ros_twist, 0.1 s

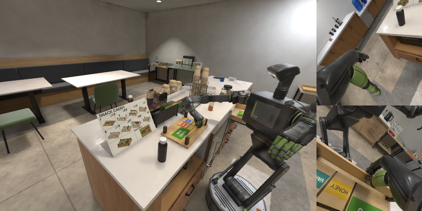R 442 -224 294, -4 8 -100, -54 84 9, 1, tips 15 39 125, 24 55 126, 6 55 125, -10 43 56, -22 42 51. L 419 289 503, 0 1 -100, -100 1 0, 96, tips 15 12 123, 21 -106 124, 4 -106 125, -13 -107 122, -28 -104 102. Base. Camera 1055 518 888, -30 -85 -43, -95 32 4

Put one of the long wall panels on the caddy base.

right_twist: {linear: {x: -0.003, y: -0.002, z: -0.060}, angular: {x: 0.00, y: 0.00, z: 0.00}}
right_gripper: {position: 0.000}
right_thumb: {thumb_x: 0.000, thumb_y: 0.000, thumb_z: 0.000}
right_index: {index_x: 0.000, index_y: 0.000, index_z: 0.000}
right_middle: {middle_x: 0.000, middle_y: 0.000, middle_z: 0.000}
right_ring: {ring_x: 0.000, ring_y: 0.000, ring_z: 0.000}
right_little: {little_x: 0.000, little_y: 0.000, little_z: 0.000}
left_twist: {linear: {x: 0.000, y: 0.000, z: 0.000}, angular: {x: 0.00, y: 0.00, z: 0.00}}
left_gripper: {position: 0.096}
left_thumb: {thumb_x: 0.000, thumb_y: 0.000, thumb_z: 0.000}
left_index: {index_x: 0.000, index_y: 0.000, index_z: 0.000}
left_middle: {middle_x: 0.000, middle_y: 0.000, middle_z: 0.000}
left_ring: {ring_x: 0.000, ring_y: 0.000, ring_z: 0.000}
left_little: {little_x: 0.000, little_y: 0.000, little_z: 0.000}
cmd_vel: {linear: {x: 0.000, y: 0.000}, angular: {z: 0.00}}
